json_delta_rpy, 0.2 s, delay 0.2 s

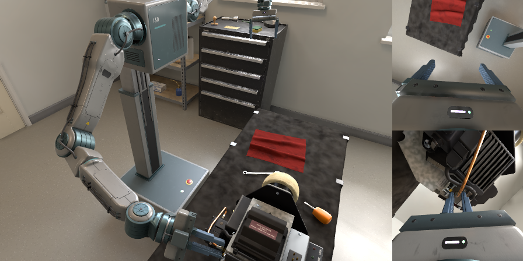R 672 -577 192, 95 27 -17, -8 73 68, 17. L 429 404 423, 19 -23 -96, -95 -29 -12, 110. Camera 775 -855 776, -41 69 -60, 86 51 0

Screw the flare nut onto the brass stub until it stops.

{"right": {"position": {"x": 0.5, "y": 0.3, "z": 0.0}, "grip": 0.02}}
